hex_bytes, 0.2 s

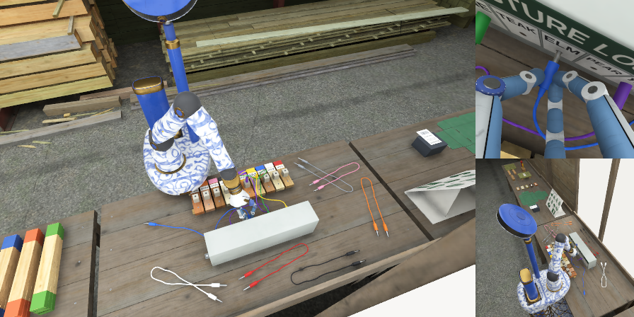R 15 1032 500, 31 85 -42, -94 20 -29, 5, tips 0 -22 146, 7 1 148, -2 2 145. Base. Camera 1092, -2 77 64, 100 3 0

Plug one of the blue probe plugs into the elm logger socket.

8578048327F681880ECA580083B7D47C87E37A38387D87A1800800800
